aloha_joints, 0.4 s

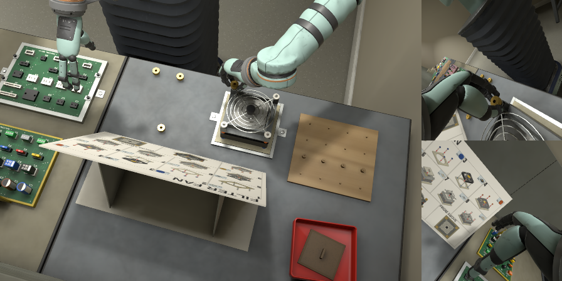R joints 122 25 -119 104 -126 59 -81, 462 16 244, 0 0 -100, 100 0 0, 81, tips 13 -10 103, 18 89 104, 3 90 105. L joints 29 72 -47 99 136 -85 -69, 335 312 95, 0 -1 -100, 37 93 -1, 15, tips 13 -25 104, 20 -52 106, 5 -52 105. Torso joints 374. Base. Camera 841 386 933, -38 -10 -92, -25 97 0
[0.498, 1.255, -0.813, 1.728, 2.368, -1.487, -1.205, 0.18, 0.013, -0.025, 0.104, 0.020, -0.052, 0.106, 0.005, -0.052, 0.105, 2.125, 0.439, -2.075, 1.820, -2.197, 1.030, -1.407, 1.00, 0.013, -0.010, 0.103, 0.018, 0.089, 0.104, 0.003, 0.090, 0.105, 0.374, 0.000, 0.000, 0.000]

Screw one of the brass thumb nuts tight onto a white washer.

[0.379, 1.331, -0.749, 1.826, 2.254, -1.199, -1.036, 0.25, 0.013, -0.023, 0.104, 0.021, -0.056, 0.106, 0.005, -0.055, 0.106, 2.127, 0.438, -2.074, 1.824, -2.197, 1.032, -1.404, 1.00, 0.013, -0.010, 0.103, 0.018, 0.089, 0.104, 0.003, 0.090, 0.105, 0.374, 0.000, 0.000, 0.000]
